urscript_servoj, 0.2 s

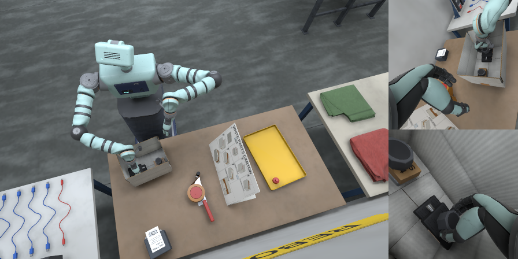R joints 82 34 -80 86 84 -85 79, 538 -54 78, -23 -21 -95, 92 27 -28, 37, tips 12 14 104, 19 64 105, 4 63 105. L joints 95 84 -57 124 126 -96 73, 423 200 353, -17 6 -98, -91 37 18, 50, tips 13 -8 105, 18 -70 105, 3 -71 105. Torso joints 236. Base. Camera 986 286 1480, -43 4 -90, 14 99 -2
servoj([1.4290, 0.5976, -1.3921, 1.4938, 1.4639, -1.4826, 1.3792]) # right
rq_move(139) # right
set_thumb([0.012, 0.014, 0.104]) # right
set_index([0.019, 0.064, 0.105]) # right
set_middle([0.004, 0.063, 0.105]) # right
servoj([1.6571, 1.4585, -1.0015, 2.1662, 2.1920, -1.6806, 1.2787]) # left
rq_move(96) # left
set_thumb([0.013, -0.008, 0.105]) # left
set_index([0.018, -0.070, 0.105]) # left
set_middle([0.003, -0.071, 0.105]) # left
set_torso([0.236])
set_base([0.000, 0.000, 0.0000])

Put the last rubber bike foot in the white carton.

servoj([1.4277, 0.5982, -1.3921, 1.4933, 1.4625, -1.4813, 1.3781]) # right
rq_move(135) # right
set_thumb([0.013, 0.014, 0.104]) # right
set_index([0.019, 0.066, 0.105]) # right
set_middle([0.004, 0.064, 0.105]) # right
rq_move(97) # left
set_middle([0.003, -0.070, 0.105]) # left
set_base([0.000, 0.000, -0.0002])
